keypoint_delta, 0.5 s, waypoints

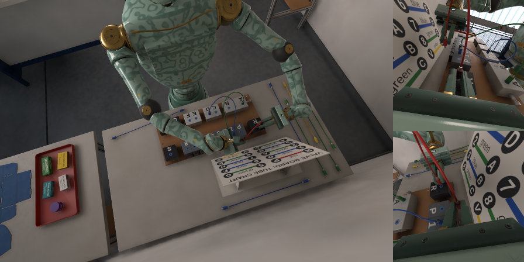R 159 883 251, 76 61 23, 28 1 -96, 12. L 266 911 343, -93 26 -27, -29 -1 96, 12. Base. Camera 1801, -7 94 33, 100 7 0

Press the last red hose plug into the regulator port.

R501501499502500489496500511 L500494499495503515504504486 B500500500
